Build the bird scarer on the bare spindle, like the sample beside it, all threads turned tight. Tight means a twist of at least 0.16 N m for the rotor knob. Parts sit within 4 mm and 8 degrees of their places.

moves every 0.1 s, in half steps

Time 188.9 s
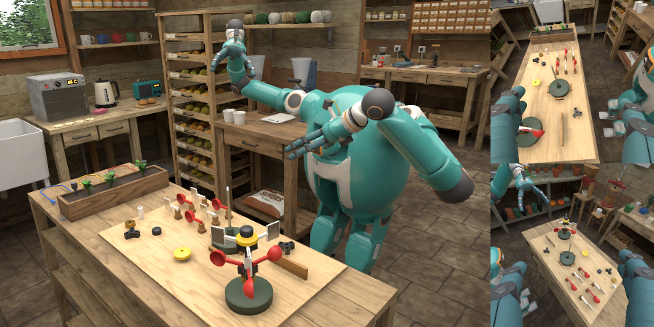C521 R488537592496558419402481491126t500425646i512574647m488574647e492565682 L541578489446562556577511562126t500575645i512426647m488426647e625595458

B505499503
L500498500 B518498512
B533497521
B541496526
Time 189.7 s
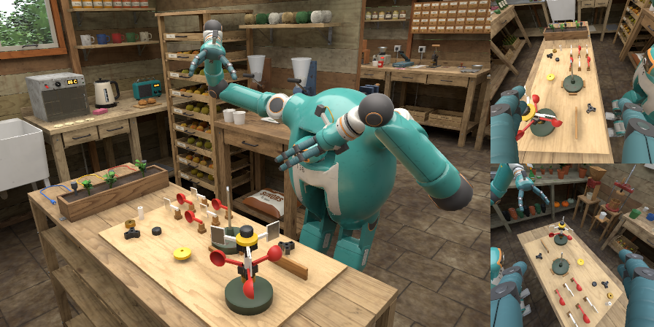C521 R471537571503558419403481483126t500425646i512574647m488574647e469565662 L533578473441562552572511569126t500575645i512426647m488426647e620595450

R509496508
hold
hold
hold
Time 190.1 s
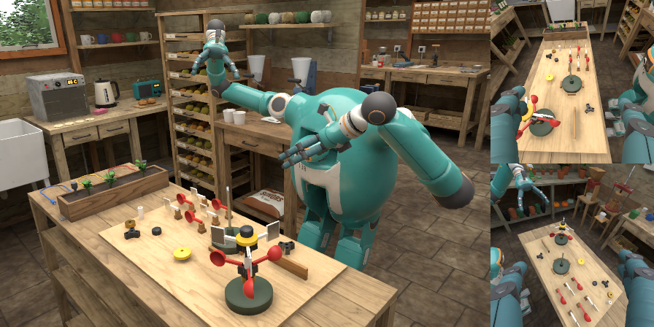C521 R473537573502558419403481484126t500425646i512574647m488574647e470565663 L534578474441562552572511569126t500575645i512426647m488426647e621595451

hold
hold
hold
hold
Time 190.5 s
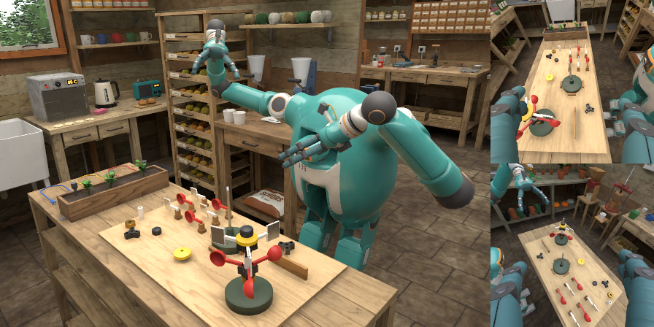C521 R473537573502558418403481484126t500425646i512574647m488574647e470565663 L534577474441562552572512568126t500575645i512426647m488426647e621595451

E498505
E492524
E483549
E478564
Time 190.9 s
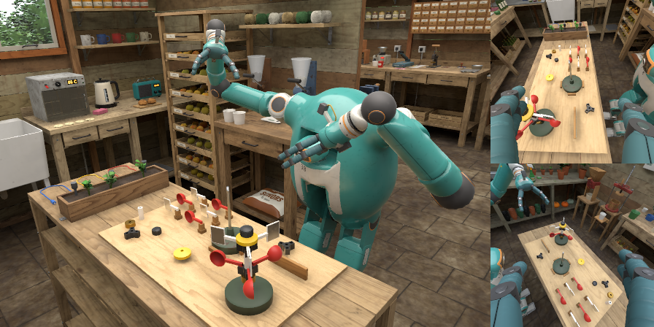C521 R473537573502558418403481484126t500425646i512574647m488574647e470565663 L534577474441562552572511568126t500575645i512426647m488426647e621595451

E480558
hold
hold
hold
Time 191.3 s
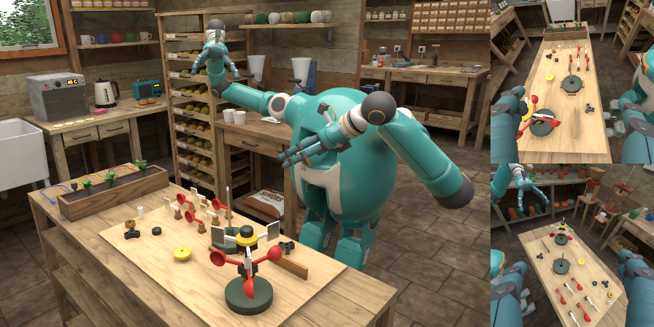C521 R473537573502558418403481484126t500425646i512574647m488574647e470565663 L534577474441562552572511568126t500575645i512426647m488426647e621595451

hold
hold
hold
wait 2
Re488508488
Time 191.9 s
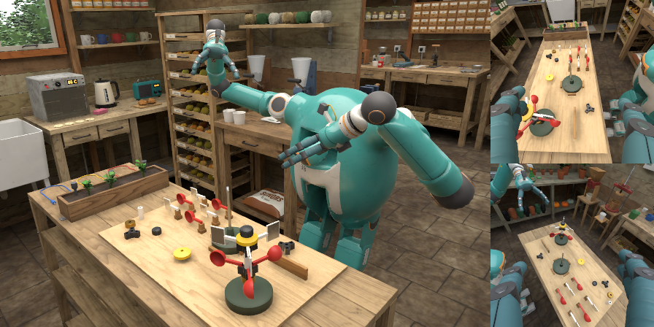C521 R473536573502558418403480484126t500425646i512574647m488574647e470565663 L534577474441562552572512568126t500575645i512426647m488426647e621595451

Re479516474 Le496502498
Re475520468
Re478514467
Rt500502500i500498500m500498500e478518467
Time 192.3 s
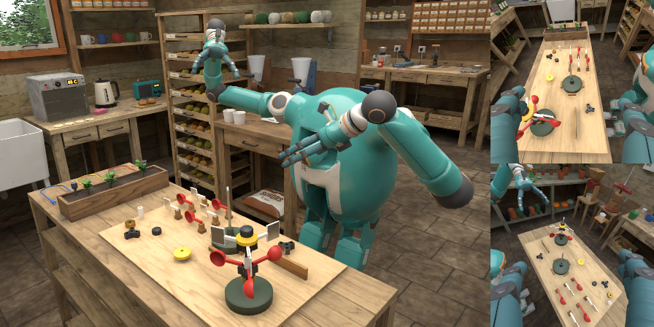C521 R473536573502558418403480484126t500425646i512574647m488574647e466568657 L534577474441562551572512568126t500575645i512426647m488426647e620595451

R495504496496498489500t500511500i500489500m500489500
R493504492487494476500t500512500i500488500m500488500
R486506487476488457500t500511500i500489500m500489500
R480508481465484439500t500508499i500490499m500490499
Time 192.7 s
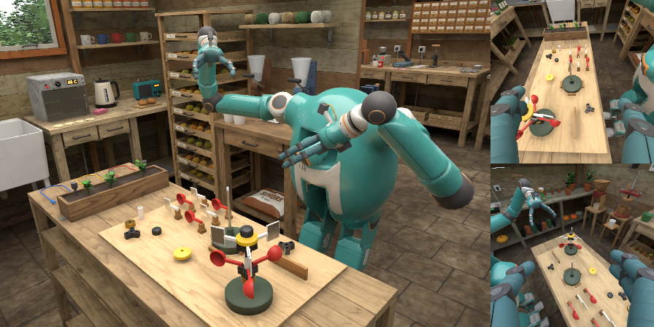C521 R472537571519545413402501479106t500438646i512561647m488561647e462578650 L534577474441562552572512568126t500575645i512426647m488426647e620595451

R473508478456482425500t500506500i500489500m500489500
R468506478453482417500t500505500i500489500m500489500
R461504479455486414500t500506500i500488500m500488500
R452504479457490410500t500507500i500489500m500489500
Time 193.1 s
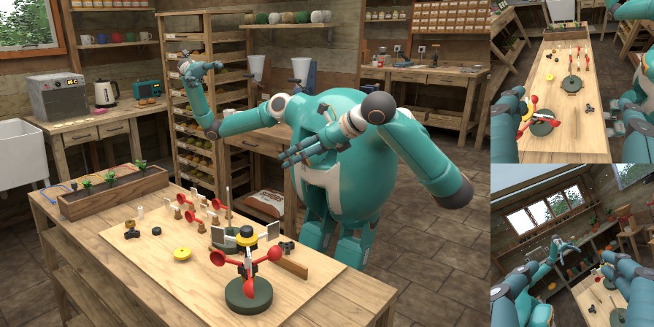C521 R465537566542494409421547460086t500445646i512547647m488547647e462606639 L534577474441562552572512569126t500575645i512426647m488426647e620595451

R438506481460496407500t500508500i500489500m500489500
R426508482466500406500t500508500i500489500m500489500
R412514484473504405500t500509500i500495500m500495500
R401522483479506405500t500509500i500495500m500495500
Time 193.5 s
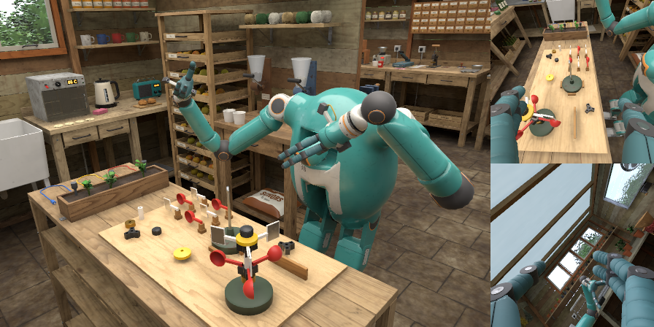C521 R447538563520449416467577445066t500454646i512537647m488537647e472628632 L534577474441562552572512568126t500575645i512426647m488426647e620595451

R392532483486510409500t500509500
R392540485493514414500t500501500
R401546488506522432500t500507499i500492499m500492499
R414548489524528451500t500504500i500499500m500499500e492432612
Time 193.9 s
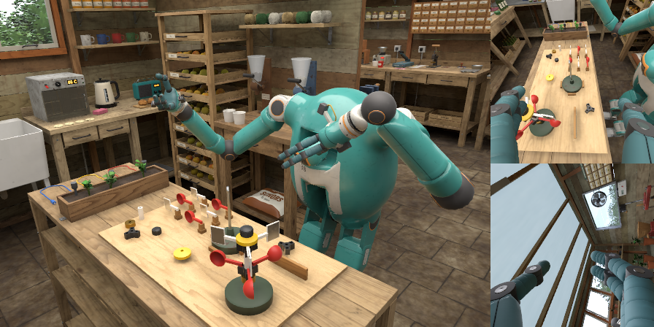C521 R424547559479448417506584446055t500461646i512533647m488533647e477631641 L534577474441562552572512568126t500575645i512426647m488426647e620595451

R427544491541532471500t500509499i500495499m500495499e482396616
R441538494561534489500t500501500i500503500m500503500e477374598
R448536493573534500500e475362575
R440548491575536492500t500498500e472368540
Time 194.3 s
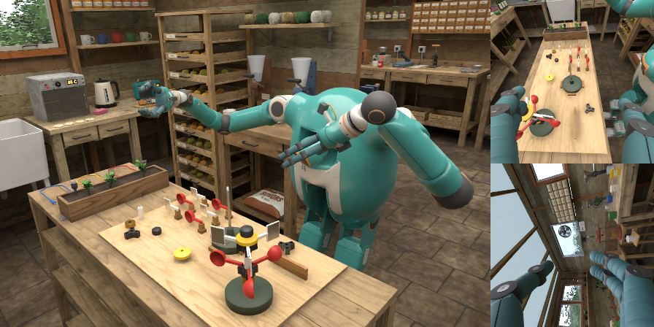C521 R411557557455489411504599486052t500464645i512534646m488534646e473607661 L534577474441562552572512568126t500575645i512426647m488426647e620595451

R433568487564536478500
R427582489532536458500
R430596488498536441500
R438608485484538432500
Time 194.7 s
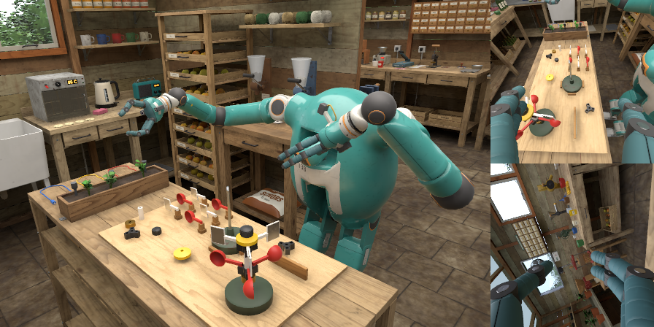C521 R396577555438523425537593498053t500464645i512534646m488534646e467597657 L534577474441562552572511569126t500575645i512426647m488426647e620595451

R448610484488538429500
R461610483493536428500
R469616485498536426500e476504435
R477620487504536419500
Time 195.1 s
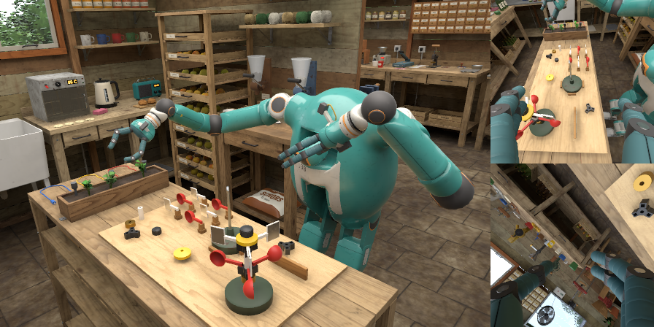C521 R387602552440555441576561480054t500464645i512534646m488534646e462602643 L534577474441562551572512568126t500575645i512426647m488426647e620595451

R486618489506536414500
R496614489508534410500
R503606493507532417500
R506608496507524439500
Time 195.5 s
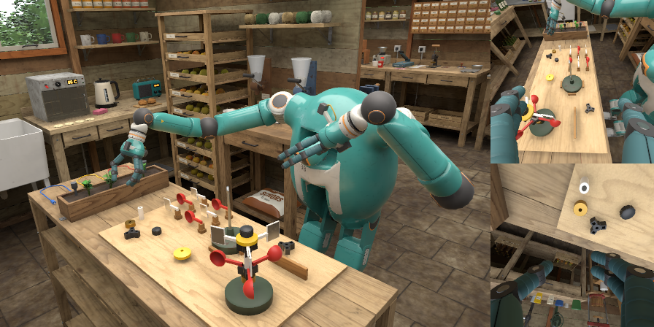C521 R386627551472585456591509460054t500464645i512534646m488534646e457600624 L534577474441562551572512569126t500575645i512426647m488426647e620595451

R504614500506514465500
R502614501503508484500
R502606501
R499582502
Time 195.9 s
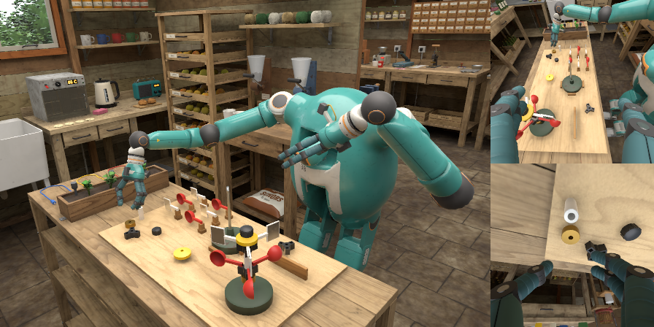C521 R387650551480589459589500455054t500464645i512534646m488534646e459606618 L534577474441562552572512568126t500575645i512426647m488426647e620595451

R499556502499500502500
R499528502
hold
R500500500
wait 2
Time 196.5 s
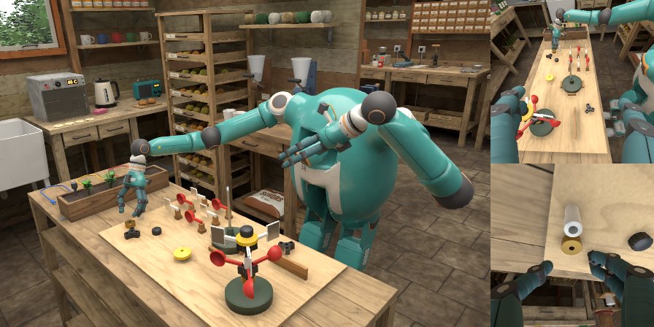C521 R387655551479589459589500455054t500464645i512534646m488534646e460609618 L534577474441562552572512568126t500575645i512426647m488426647e620595451

R501498498
R501496494497496501500
R499492488494494504500
R500488482493492505500
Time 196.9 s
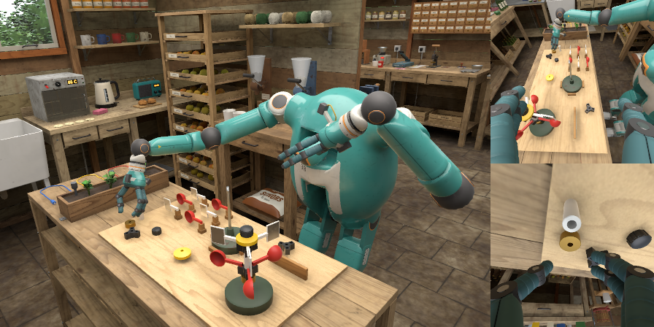C521 R387654550479587456591500458054t500464645i512534646m488534646e460609618 L534577474441562552572512568126t500575645i512426647m488426647e620595451

R500482478490490506500
R499476470488486507500
R499472466484484510500e496492503
R499468462480484513500e496490509
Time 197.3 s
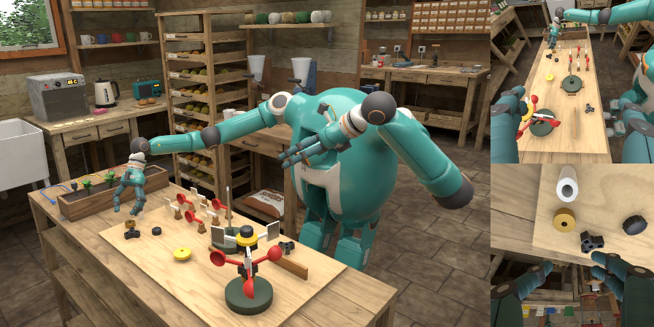C521 R387649543479581445594503467054t500464645i512534646m488534646e460608617 L534577474441562552572511568126t500575645i512426647m488426647e620595451

R499462462480482515500e497490507
R500454458477482515500e497490505
R500450458476482517500e497490505
R503446457473482518500e497490507
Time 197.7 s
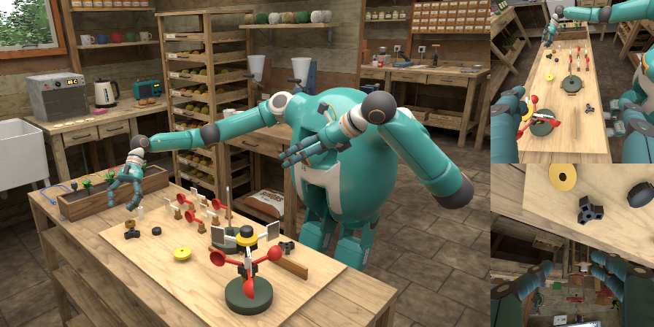C521 R387639533478568430597510479054t500464645i512534646m488534646e459606619 L534577474441562552572512568126t500575645i512426647m488426647e620595451

R505440458472482517500e496490509
R506434461469484518500e495490511
R506432465469486518500e497490512
R506428470469488518500e497488514
